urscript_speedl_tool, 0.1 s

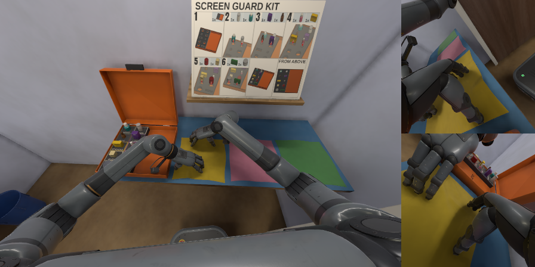R 12 594 424, -1 100 9, -100 -2 9, 96, tips 17 -13 122, 29 105 124, 6 107 125, -18 107 121. L -56 603 284, 5 100 5, -100 5 5, 96, tips 16 17 120, 29 -106 123, 6 -107 125, -18 -107 121. Base. Head -5 50. Camera 618, 0 77 64, 100 0 0

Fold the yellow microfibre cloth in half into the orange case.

speedl(in_tool([0.000, 0.000, 0.000, 0.00, 0.00, 0.00]), a=5) # right
rq_move(0) # right
set_thumb([0.000, 0.000, 0.000]) # right
set_index([0.000, 0.000, 0.000]) # right
set_middle([0.000, 0.000, 0.000]) # right
set_ring([0.000, 0.000, 0.000]) # right
speedl(in_tool([-0.003, -0.019, -0.025, 0.00, 0.00, 0.00]), a=5) # left
rq_move(0) # left
set_thumb([0.001, -0.019, 0.009]) # left
set_index([0.000, 0.000, 0.000]) # left
set_middle([0.000, 0.000, 0.000]) # left
set_ring([0.000, 0.000, 0.000]) # left
set_base([0.000, 0.000, 0.00])
set_head([0.00, 0.00])
